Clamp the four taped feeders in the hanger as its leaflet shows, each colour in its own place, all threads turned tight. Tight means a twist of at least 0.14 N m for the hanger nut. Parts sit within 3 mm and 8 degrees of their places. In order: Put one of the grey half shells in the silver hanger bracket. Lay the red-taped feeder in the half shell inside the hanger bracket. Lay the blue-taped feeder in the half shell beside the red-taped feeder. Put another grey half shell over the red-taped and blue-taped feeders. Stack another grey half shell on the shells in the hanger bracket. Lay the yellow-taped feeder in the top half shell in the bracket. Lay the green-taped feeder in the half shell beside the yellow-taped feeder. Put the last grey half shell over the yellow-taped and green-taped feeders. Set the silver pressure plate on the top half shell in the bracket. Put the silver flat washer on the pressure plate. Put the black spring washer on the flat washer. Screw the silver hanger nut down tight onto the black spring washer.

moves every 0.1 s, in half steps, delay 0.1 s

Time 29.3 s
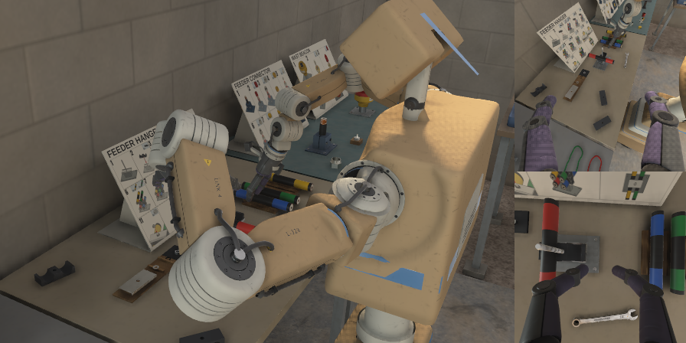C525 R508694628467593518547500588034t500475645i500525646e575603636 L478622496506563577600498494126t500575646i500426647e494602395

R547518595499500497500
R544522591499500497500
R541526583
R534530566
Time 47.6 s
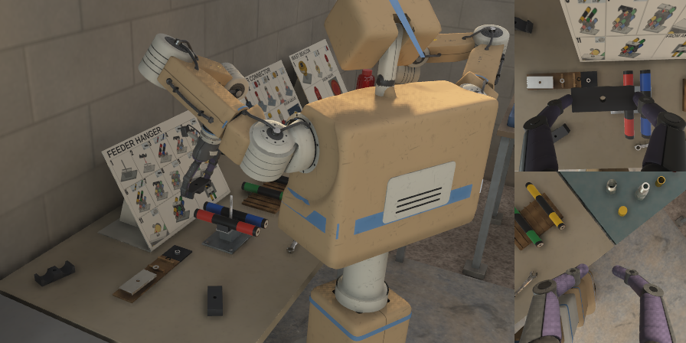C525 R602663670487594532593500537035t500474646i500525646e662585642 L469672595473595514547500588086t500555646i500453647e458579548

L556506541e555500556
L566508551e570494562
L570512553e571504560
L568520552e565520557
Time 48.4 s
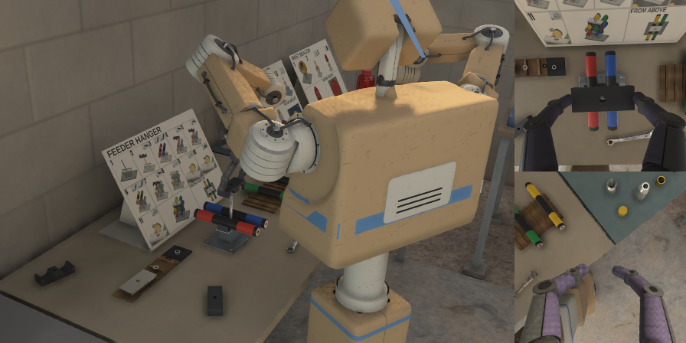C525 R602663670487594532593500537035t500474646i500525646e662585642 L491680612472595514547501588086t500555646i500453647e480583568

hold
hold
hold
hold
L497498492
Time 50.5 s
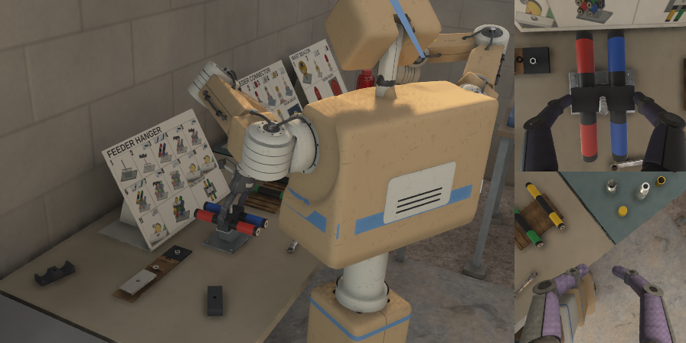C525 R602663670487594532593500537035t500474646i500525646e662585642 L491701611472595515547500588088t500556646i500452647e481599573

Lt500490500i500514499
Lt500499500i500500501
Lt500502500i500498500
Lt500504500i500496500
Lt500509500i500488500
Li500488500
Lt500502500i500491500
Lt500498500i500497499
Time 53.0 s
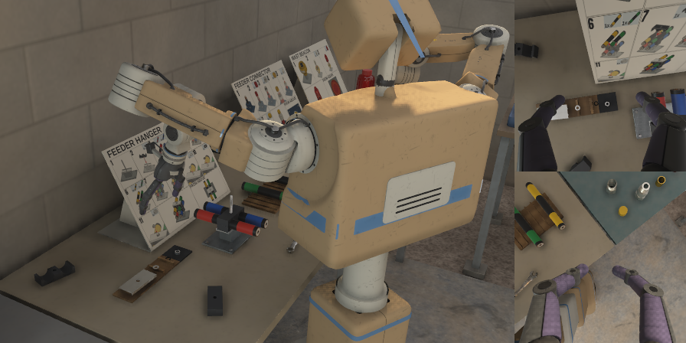C525 R602663670487594532593500537035t500474646i500525646e662585642 L443683588472594521557499582106t500561646i500439646e445589533

L401522448503510504500e472548412
L401524448502510505500
L403524452502508505500
L403526452503508504500e494536441
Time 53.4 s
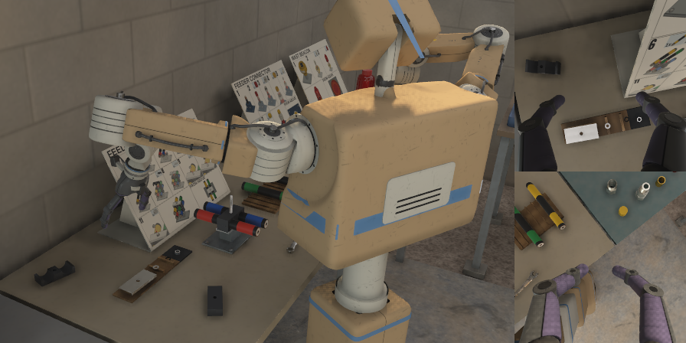C525 R602662670487594532593500537035t500474646i500525646e662585642 L421688578471593524563499578106t500561646i500439646e439599514

L404530450503508504500e496538449
L406532451503508504500e499528466
L406534451503508504500
L407538454503506504500
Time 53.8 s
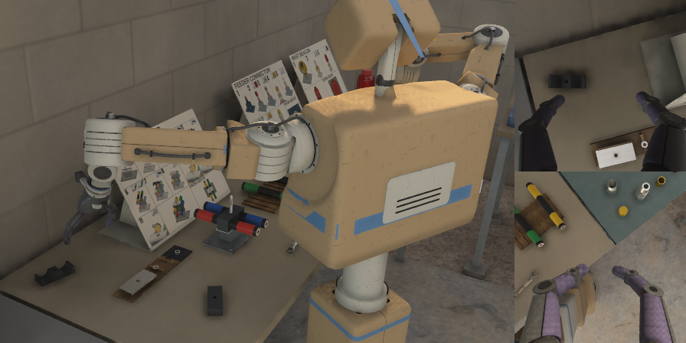C525 R602662669487594532593500537035t500474646i500525646e662585642 L401695568471592527567499574106t500561646i500439646e438606503

L414542457502506505500
L432540466
L456536476
L479524489502502501500
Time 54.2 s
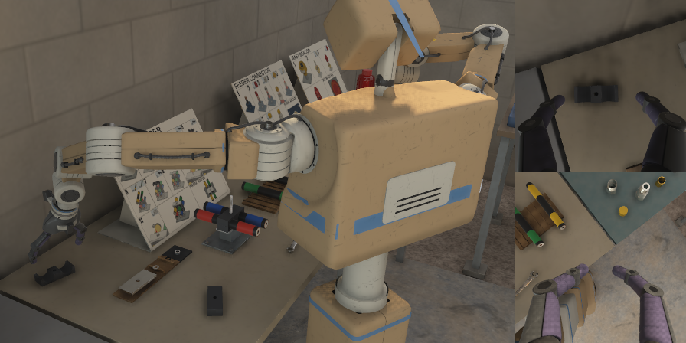C525 R602662670487594532593500537035t500474646i500525646e662585642 L384704559471591528569500572106t500561646i500439646e438611504

L495510497
hold
hold
hold
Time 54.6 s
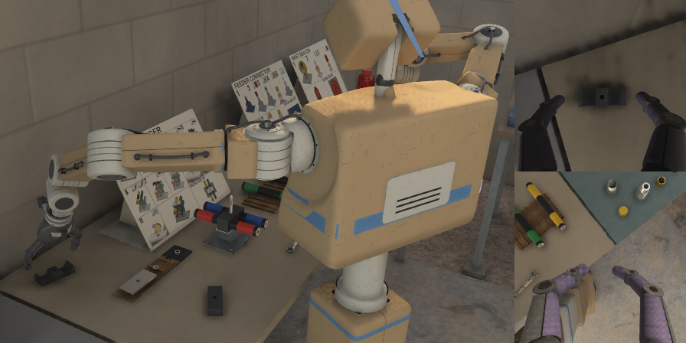C525 R602662670487594532593500537035t500474646i500525646e662585642 L382707559471591529570500572106t500561646i500439646e438613505

L503496499
hold
L504494502
L505494503
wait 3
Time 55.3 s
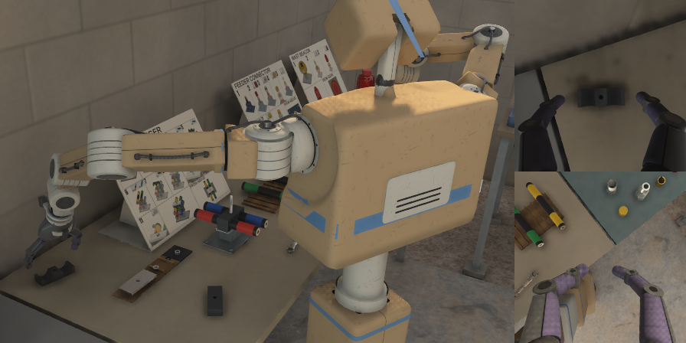C525 R602663670487594532593500537035t500474646i500525646e662585642 L382706559471591529570500572106t500561646i500439646e438613505

L504508497
L504522497
L505530498
L503530499
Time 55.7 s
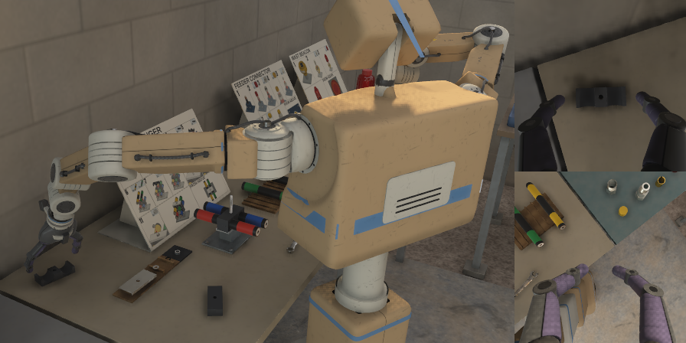C525 R602662670487594532593500537035t500474646i500525646e662585642 L382710559471591529570500572106t500561646i500439646e438614506

L503530499
L503528499
L503520499
L503510499
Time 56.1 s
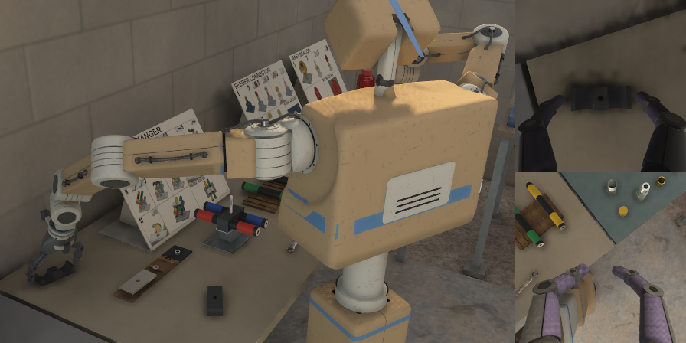C525 R602662670487594532593500537035t500474646i500525646e662585642 L383717559471591529570500572106t500561646i500439646e438619509

L504502497
hold
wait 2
Lt500495500i500506500
hold
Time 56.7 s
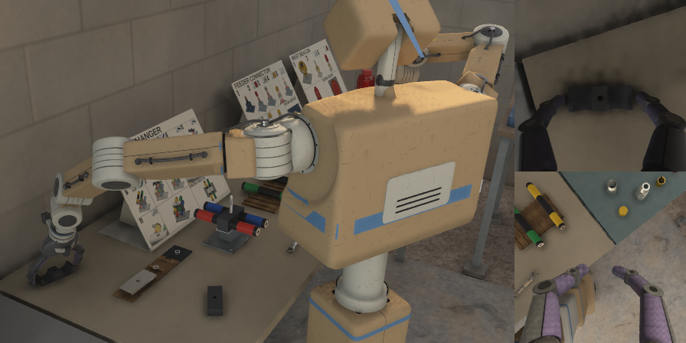C525 R602662670487594532593500537035t500474646i500525646e662585642 L383718559471591529570500572105t500561646i500439646e438620510

Li500506500
Lt500498500i500506500
Li500506500
Lt500503500i500506500
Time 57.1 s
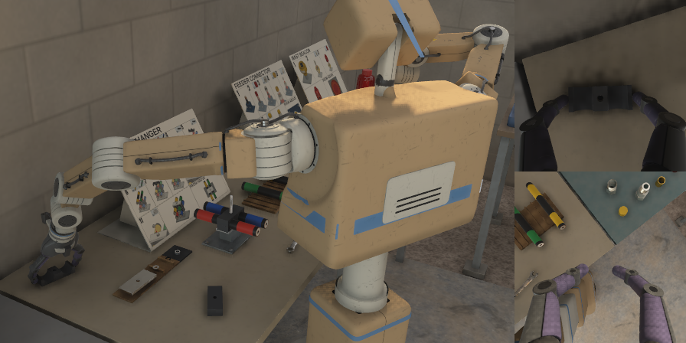C525 R602663670487594532593500537035t500474646i500525646e662585642 L383718559471591529570500572093t500556646i500447646e438620510

Li500506500
Li500506500
Li500506500
Lt500496500i500502500
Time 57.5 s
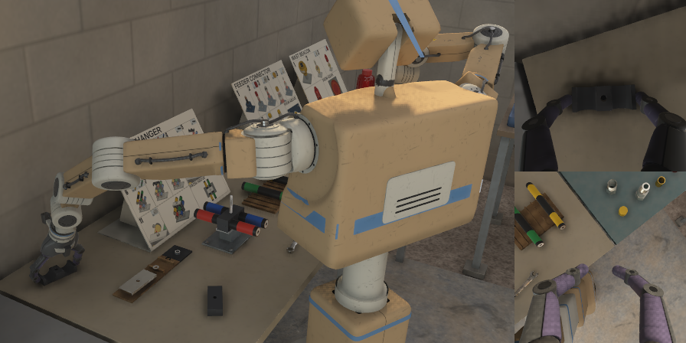C525 R602663670487594532593500537035t500474646i500525646e662585642 L383718559471591529570500572091t500559646i500452646e438620510

Lt500489500i500510500
Lt500482501i500518499
Lt500480500i500526497
Li500527497
L503486499t500481500i500528497
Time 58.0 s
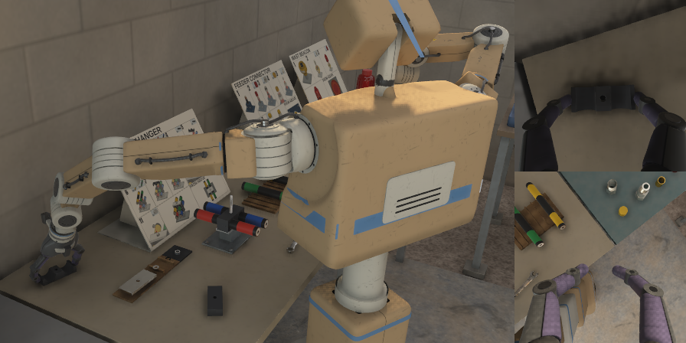C525 R602662670487594532593500537035t500474646i500525646e662585642 L383718559471591529570500572087t500556646i500453646e438620510

L504470500
L515448505
L535430515500498500500
L556426526
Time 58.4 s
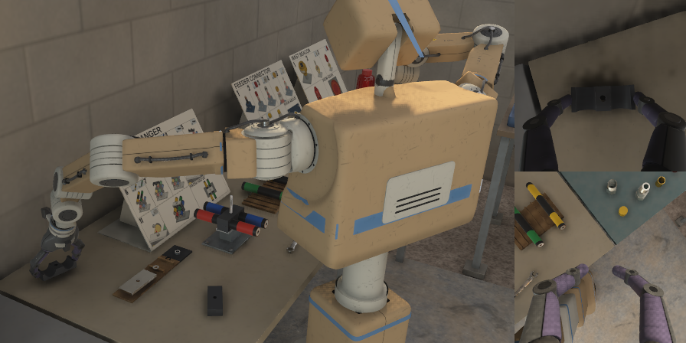C525 R601662670487594532593500537035t500474646i500525646e662585642 L384713560471591529570500572086t500556646i500453646e438616507

L574430535498496499500
L585438540498494499500
L592446544500494500500
L596454545500492500500e500474527
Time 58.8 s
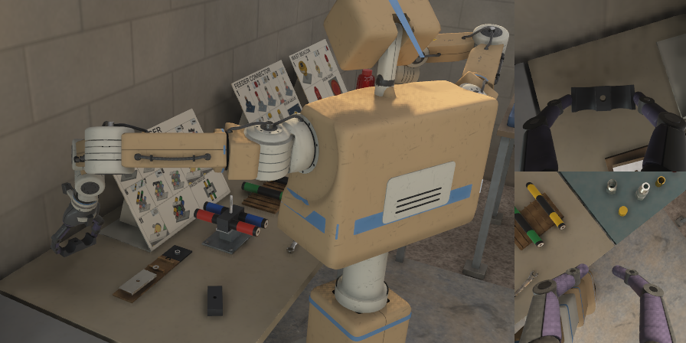C525 R602662669487594532593500537035t500474646i500525646e662585642 L398699566470591528568500574086t500556646i500453646e438609502

L598458546498492499500
L598462546499492497500
L599466547499492497500
L601468548500492500500
